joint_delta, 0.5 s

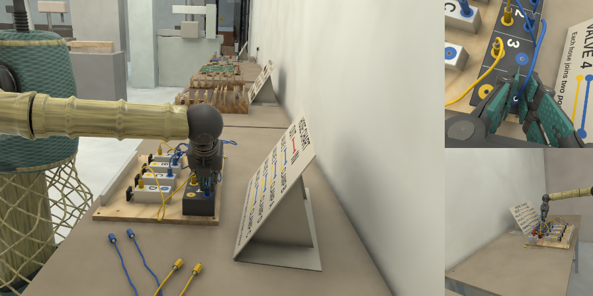R joints 98 43 79 76 -49 -78 -80, 859 -197 105, -17 54 -82, 95 30 0, 12. Torso joints 583. Base. Camera 1201 -1001 501, -33 88 -33, 93 36 3

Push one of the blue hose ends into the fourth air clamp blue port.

R504500499493499492497518
